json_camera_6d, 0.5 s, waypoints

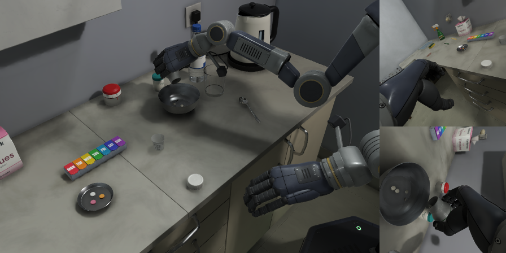R -64 -184 1151, -30 14 94, -86 38 -33, 41, tips 16 19 124, 22 74 125, 4 75 125, -12 76 122, -28 88 110. L 160 150 716, -34 63 70, 94 16 31, 65, tips 15 -7 125, 21 -86 126, 3 -87 126, -12 -87 122, -28 -89 109. Camera 1475, -2 -76 -64
{"right": {"position": [-0.064, -0.184, 1.151], "rotation": [0.406, 0.914, -0.006, -0.862, 0.380, -0.335], "gripper": 0.041, "thumb": [0.016, 0.019, 0.124], "index": [0.022, 0.074, 0.125], "middle": [0.004, 0.075, 0.125], "ring": [-0.012, 0.076, 0.122], "little": [-0.028, 0.088, 0.110]}, "left": {"position": [0.160, 0.150, 0.716], "rotation": [-0.086, -0.761, 0.643, 0.938, 0.156, 0.309], "gripper": 0.065, "thumb": [0.015, -0.007, 0.125], "index": [0.021, -0.086, 0.126], "middle": [0.003, -0.087, 0.126], "ring": [-0.012, -0.087, 0.122], "little": [-0.028, -0.089, 0.109]}}

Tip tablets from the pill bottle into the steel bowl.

{"right": {"position": [-0.059, -0.186, 1.152], "rotation": [0.235, 0.970, -0.062, -0.784, 0.151, -0.602], "gripper": 0.026, "thumb": [0.019, 0.063, 0.107], "index": [0.021, 0.049, 0.118], "middle": [0.004, 0.060, 0.121], "ring": [-0.012, 0.070, 0.121], "little": [-0.028, 0.088, 0.110]}, "left": {"position": [0.160, 0.150, 0.717], "rotation": [-0.086, -0.761, 0.643, 0.938, 0.156, 0.310], "gripper": 0.065, "thumb": [0.016, -0.007, 0.125], "index": [0.021, -0.086, 0.126], "middle": [0.003, -0.088, 0.126], "ring": [-0.012, -0.086, 0.122], "little": [-0.028, -0.089, 0.110]}}
